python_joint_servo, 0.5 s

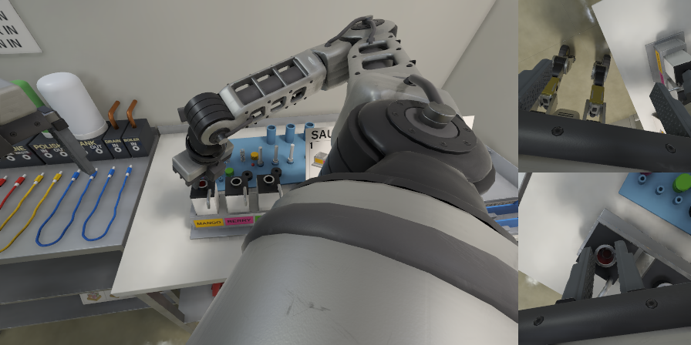R joints 97 80 -112 138 -123 73 75, 363 -297 173, 38 -8 -92, -20 -98 0, 24. L joints 117 -1 -99 80 -62 86 -102, 396 -78 335, 0 0 -100, 0 -100 0, 110. Torso joints 466. Base. Head -61 46. Camera 80 -70 541, 34 -61 -72, -87 -49 0
right.servo_j([1.698, 1.398, -1.948, 2.410, -2.141, 1.267, 1.318])
right.gripper.move(0.024)
left.servo_j([2.041, -0.009, -1.727, 1.397, -1.079, 1.508, -1.787])
left.gripper.move(0.110)
torso.move(0.466)
base.move(0.000, 0.000, 0.000)
head.move(-1.057, 0.798)

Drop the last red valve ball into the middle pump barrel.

right.servo_j([1.736, 1.421, -1.911, 2.406, -2.055, 1.302, 1.223])
